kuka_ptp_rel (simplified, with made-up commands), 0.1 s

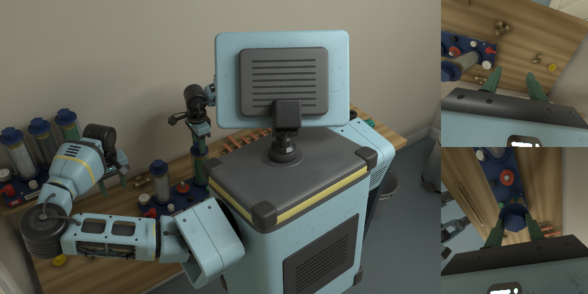R joints 106 13 -95 83 -83 88 -14, 471 -16 218, 0 0 -100, 100 -10 0, 45. L joints 121 63 -105 113 101 -91 49, 402 327 265, 0 1 -100, -1 100 1, 52. Torso joints 510. Base. Camera -500 500 1190, 63 -40 -67, -55 -84 -2

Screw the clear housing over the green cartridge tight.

R: GRIP(29.1)
